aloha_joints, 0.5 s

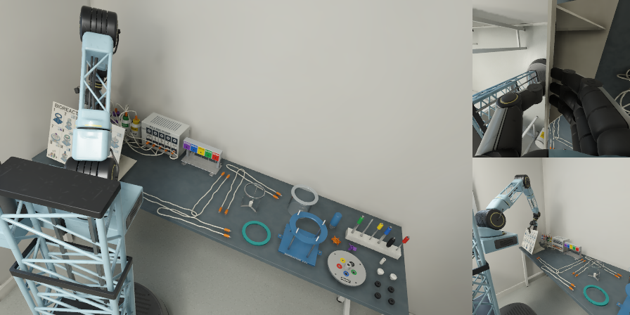R joints -17 43 11 94 9 63 34, 594 327 1073, -41 9 -91, 89 -20 -42, 0, tips 0 -16 176, 30 6 178, 0 6 178, -30 6 178. Torso joints 648. Base. Camera -588 -432 2015, 78 1 -62, 15 -97 17
[-0.305, 0.743, 0.189, 1.649, 0.152, 1.107, 0.593, 0.00, 0.000, -0.016, 0.176, 0.030, 0.006, 0.178, 0.000, 0.006, 0.178, -0.030, 0.006, 0.178, 0.648, 0.000, 0.000, 0.000]

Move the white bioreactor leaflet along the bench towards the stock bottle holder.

[-0.377, 0.841, 0.196, 1.528, 0.160, 1.109, 0.657, 0.00, 0.000, -0.004, 0.171, 0.030, 0.000, 0.175, 0.000, -0.001, 0.175, -0.030, 0.000, 0.175, 0.648, 0.000, 0.000, 0.000]
